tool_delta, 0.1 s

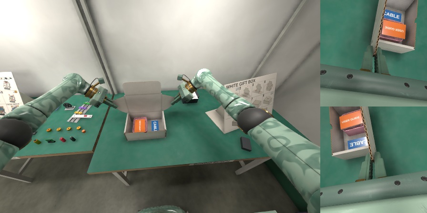R 76 431 476, -67 74 -6, -9 0 100, 7. L -259 429 445, 66 75 6, 9 0 -100, 6. Base. Camera 587, 0 70 71, 100 0 0

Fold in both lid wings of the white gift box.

R500500500500500500497 L500500500500500500499 B500500500
